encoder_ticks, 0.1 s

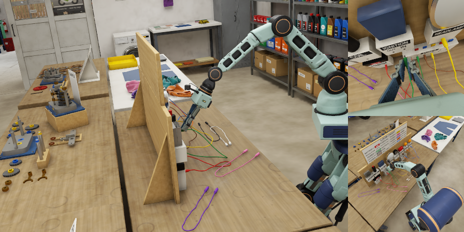R joints -9 36 5 91 10 19 -20, 702 181 210, 53 23 -82, 40 -92 0, 10. Torso joints 359. Base. Camera 365 1752 855, 22 -91 -34, -97 -20 -10
1947,2459,2107,3088,2165,2259,1822,10,359,0,0,2048

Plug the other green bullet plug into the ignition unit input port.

1944,2479,2103,3049,2162,2277,1824,0,359,0,0,2048
